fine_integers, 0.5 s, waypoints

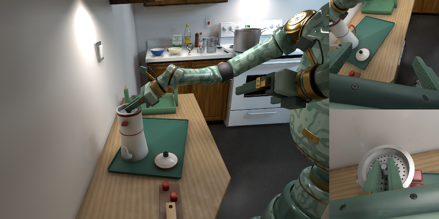R 699 -255 1023, 84 -7 -54, -8 -100 0, 12. L 339 -7 1139, 27 -82 -50, -93 -8 -36, 110. Base. Camera 637 428 1350, -10 -89 -45, -99 13 -5
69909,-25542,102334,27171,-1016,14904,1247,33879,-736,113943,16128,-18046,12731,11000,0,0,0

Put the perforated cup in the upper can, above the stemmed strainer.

69949,-25518,101544,27167,-1015,14900,47,33879,-734,113942,16125,-18047,12737,11000,1,1,0
